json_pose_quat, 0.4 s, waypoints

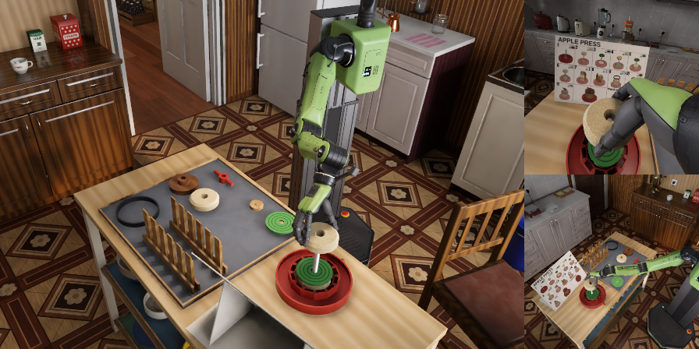R 657 -533 202, 45 4 -89, 15 -99 3, 96, tips 15 -10 124, 21 104 125, 4 104 125, -13 99 122. Base. Camera 1413 -1119 1093, -71 37 -59, 44 90 3
{"arm": {"position": [0.657, -0.533, 0.202], "rotation": [0.002, -0.970, -0.075, -0.232], "gripper": 0.096, "thumb": [0.015, -0.010, 0.124], "index": [0.021, 0.104, 0.125], "middle": [0.004, 0.104, 0.125], "ring": [-0.013, 0.099, 0.122]}, "base": [0.000, 0.000, 0.000]}

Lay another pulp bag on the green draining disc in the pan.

{"arm": {"position": [0.657, -0.533, 0.136], "rotation": [0.006, -0.968, -0.092, -0.231], "gripper": 0.083, "thumb": [0.015, 0.013, 0.128], "index": [0.021, 0.090, 0.129], "middle": [0.004, 0.097, 0.125], "ring": [-0.013, 0.096, 0.122]}}
